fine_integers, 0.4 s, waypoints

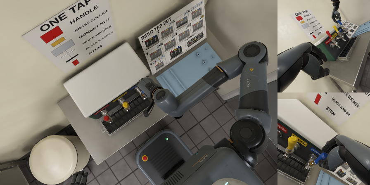R 457 -113 1079, 1 0 -100, 100 -9 1, 17, tips 17 30 123, 25 64 125, 6 62 125, -13 42 56. L 330 371 976, 37 -39 -84, -61 59 -54, 22, tips 17 -27 123, 25 -66 124, 6 -66 125, -14 -66 121. Base. Camera 316 44 2107, 15 -13 -98, -65 -76 0
45749,-11342,107920,23145,21184,74,1675,1694,3019,12340,2508,6439,12483,560,6248,12477,-1350,4211,5625,33035,37117,97626,-10966,26186,-7696,2200,1653,-2736,12316,2524,-6595,12448,560,-6576,12490,-1429,-6618,12103,0,0,0

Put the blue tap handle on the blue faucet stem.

45972,-11317,106946,23144,21192,67,185,1773,3978,12097,2518,5984,12359,560,5763,12288,-1337,4215,5617,33038,37123,97616,-10962,26185,-7694,2218,1676,-2675,12290,2481,-6604,12445,560,-6560,12467,-1400,-6588,12100,-2,-2,-4
